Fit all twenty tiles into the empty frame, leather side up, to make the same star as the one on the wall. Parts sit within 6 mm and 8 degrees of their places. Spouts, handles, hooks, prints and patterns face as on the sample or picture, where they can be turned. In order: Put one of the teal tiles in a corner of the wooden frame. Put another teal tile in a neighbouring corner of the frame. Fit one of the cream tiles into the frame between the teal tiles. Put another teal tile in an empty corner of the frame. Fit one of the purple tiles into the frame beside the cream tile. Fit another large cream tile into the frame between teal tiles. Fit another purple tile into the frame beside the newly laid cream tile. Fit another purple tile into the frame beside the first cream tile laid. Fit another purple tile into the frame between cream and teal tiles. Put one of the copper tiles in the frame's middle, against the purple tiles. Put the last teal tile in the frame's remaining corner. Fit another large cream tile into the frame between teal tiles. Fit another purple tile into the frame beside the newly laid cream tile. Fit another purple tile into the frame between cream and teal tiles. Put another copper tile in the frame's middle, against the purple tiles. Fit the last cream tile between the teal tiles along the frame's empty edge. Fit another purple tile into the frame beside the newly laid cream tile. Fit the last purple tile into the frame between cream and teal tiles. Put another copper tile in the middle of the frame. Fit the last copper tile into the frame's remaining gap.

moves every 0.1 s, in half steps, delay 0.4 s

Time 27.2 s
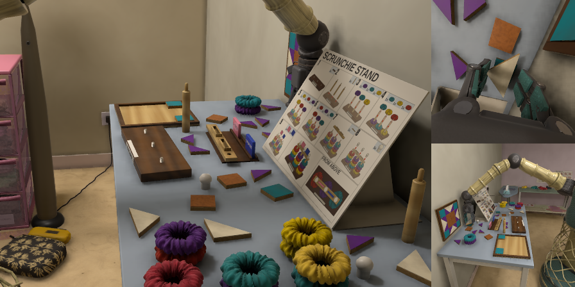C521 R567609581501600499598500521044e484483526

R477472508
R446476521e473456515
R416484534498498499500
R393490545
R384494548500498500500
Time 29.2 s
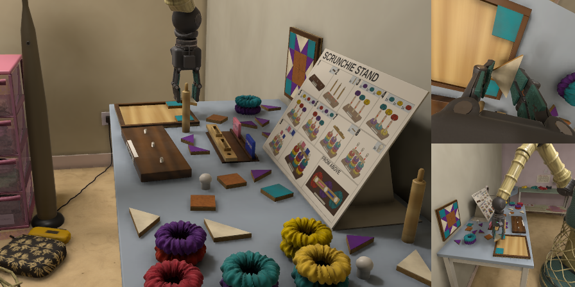C521 R478606618501600500596499527044e440451557

R500500500
hold
hold
hold
hold
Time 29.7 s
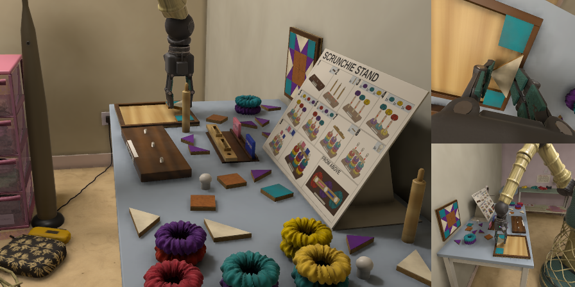C521 R476610619501600500596499527044e440453560

R501500498
hold
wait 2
R500506500
R500512500
R500516500
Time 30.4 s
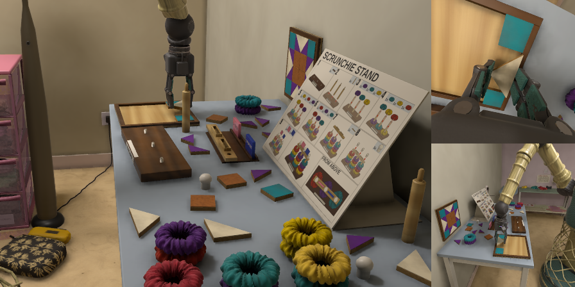C521 R476610619501600500596499527044e440453560

R500514500
R500508500500502500500
R500502500
R500500500500500500500
R502500501
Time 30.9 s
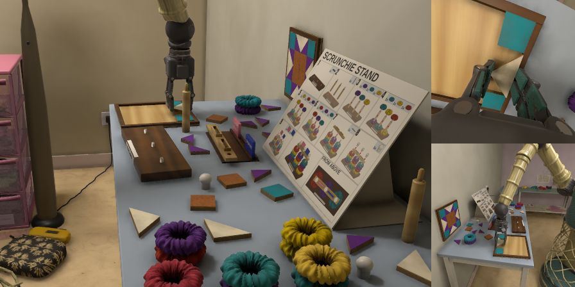C521 R476613619501600500596499527044e441455561

hold
hold
hold
R498500499500500500507
hold
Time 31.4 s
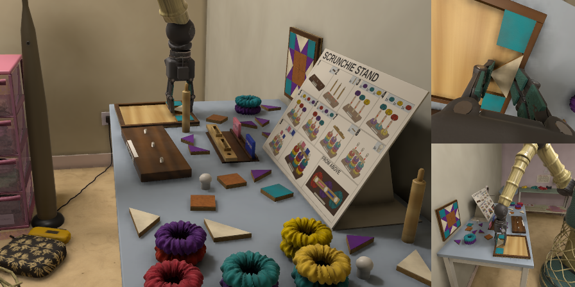C521 R477613619501600500596499527044e441456561

R500498500
hold
R502500501500498500500
R503500502500496500500
R503500502500492500500
R501500503500484500500
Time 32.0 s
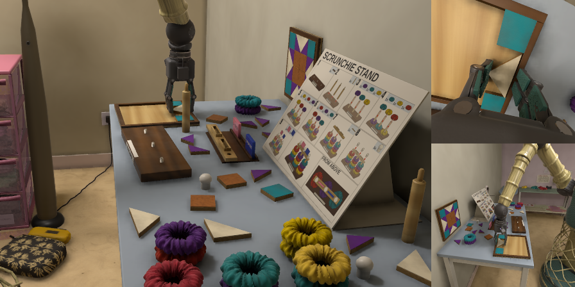C521 R477613619501600500596499527051e441456561

R498500503500484500500
hold
hold
hold
R498500499500500500510
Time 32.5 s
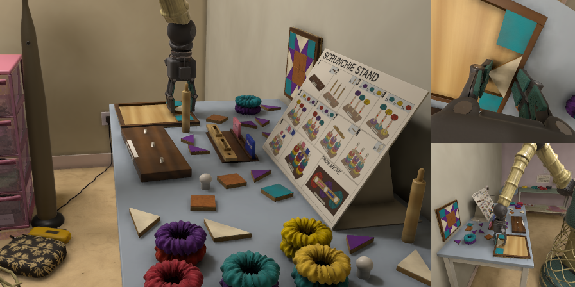C521 R477614619501600500594499534051e443456561

hold
hold
hold
R500490500
R500476500
R511464495
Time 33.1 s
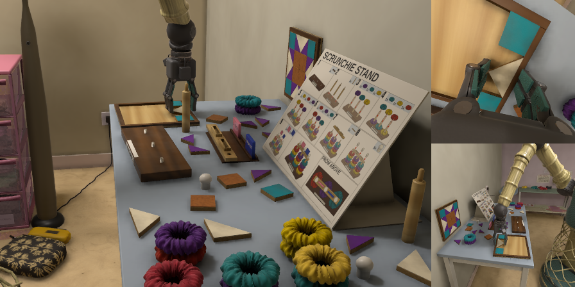C521 R477614620501600500593499537061e443456560

R531458487e501478474
R559464475500502500500e518486466
R591476463500506500500
R612490454500508500500
R619498448500508500500
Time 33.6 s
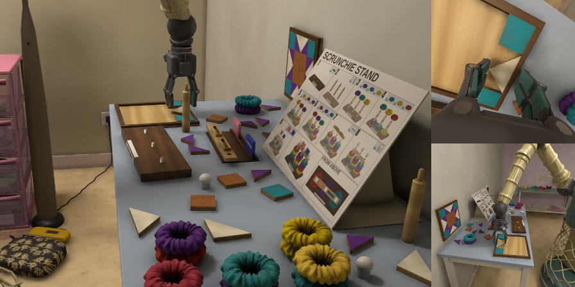C521 R479608619501600500593499537061e443452556

R620500449500508500500
R619498451500508500500
R617498450499508497500
R617500450499508497500
R619500451501508498500
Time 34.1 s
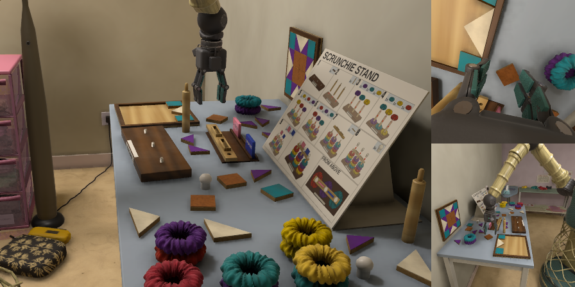C521 R507603607500600500595500531061e458456543

R619500451501508498500
R617502450498508499500
R612502454498508499500
R599506459501506498500
R577514466501504498500
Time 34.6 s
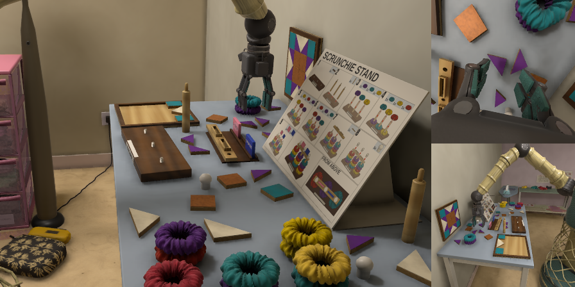C521 R536603594500600500597500525061e470465533

R549518478
R519522494
R501516503
R496506502
hold
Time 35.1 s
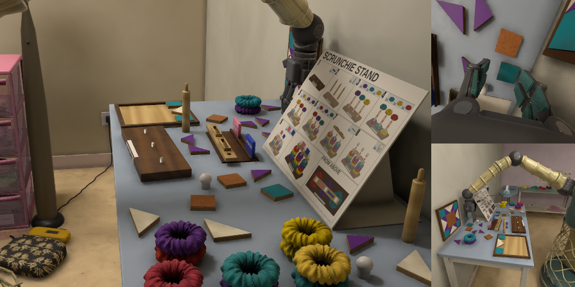C521 R565605581500600499598500519061e482480526

hold
hold
hold
hold
R496496502
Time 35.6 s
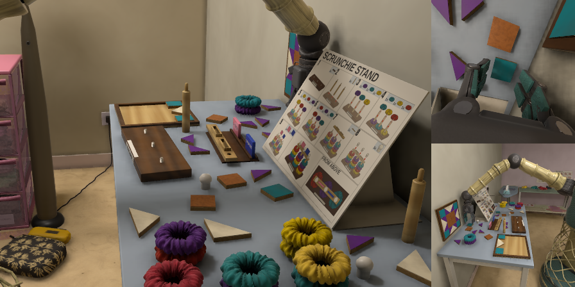C521 R568609580501600499598500518061e484483526

hold
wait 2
R500506500
R500516500
R500524500
R500528500500498500500
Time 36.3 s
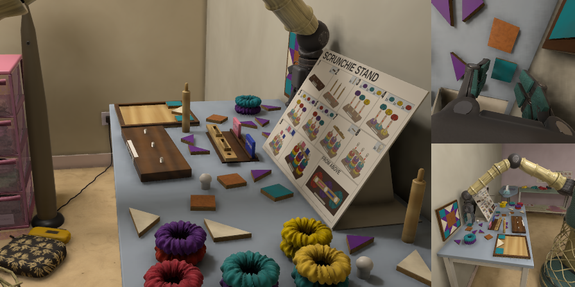C521 R567609581501600499598499518061e484483526

R499522502
R499514502
hold
R498500499
hold
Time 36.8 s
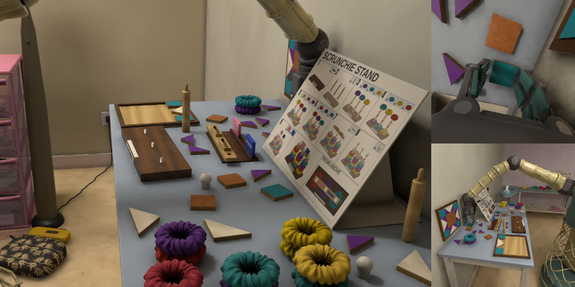C521 R568615581500600499598500519061e485487527

hold
R497498501500500500485
hold
hold
hold
R500496500
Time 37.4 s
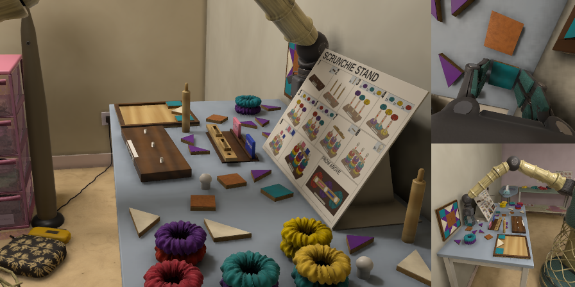C521 R568616581500600499598500519061e485488527

R500482500498500499496
R497466501
R481454506
R459450513
R424458525500500500500
